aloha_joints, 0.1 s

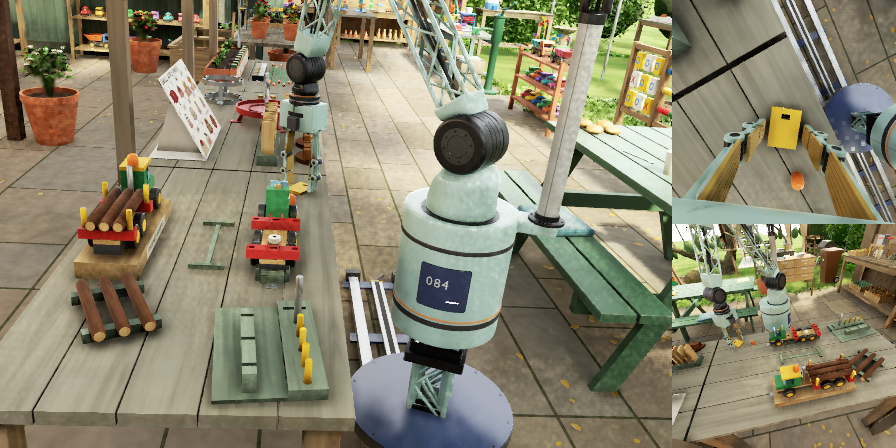R joints 110 31 134 0 15 83, -157 -502 33, 0 1 -100, 24 97 1, 74. Torso joints 34. Base. Camera 1509 122 667, -88 -26 -40, -32 95 7
[1.927, 0.544, 2.340, 0.004, 0.264, 1.457, 0.42, 0.034, 0.000, 0.000, 0.000]

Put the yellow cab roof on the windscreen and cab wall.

[1.928, 0.552, 2.345, 0.005, 0.248, 1.456, 0.42, 0.034, 0.000, 0.000, 0.000]
